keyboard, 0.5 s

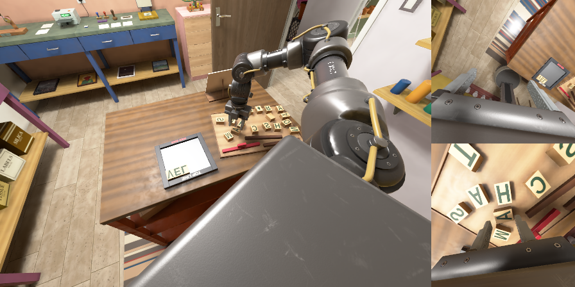R 96 568 553, 0 100 -1, 89 0 -45, 49. L -549 177 166, 0 100 1, 73 0 69, 110. Base. Head -43 53. Camera 1492, -1 79 61, 100 1 0

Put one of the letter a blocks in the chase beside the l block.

R> d2 w2
